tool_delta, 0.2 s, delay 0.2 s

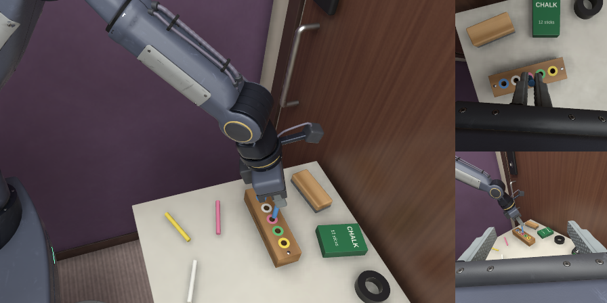R 57 346 32, 37 15 92, 93 -1 -37, 110. L 138 574 416, 38 93 1, 1 0 -100, 9. Camera 1490, 5 74 67, 100 -7 0

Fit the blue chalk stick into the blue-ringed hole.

R500500500500500500500 L481447498500500500497
